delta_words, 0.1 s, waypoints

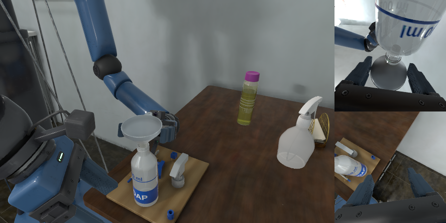R -92 280 220, 56 82 11, 19 0 -98, 76. L -50 248 373, -23 -46 -86, 97 -1 -25, 79. Base. Camera 444, 0 47 88, 100 0 0

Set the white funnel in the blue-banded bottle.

R up 1 L down 5 tipaway 0 open 15 B500500500
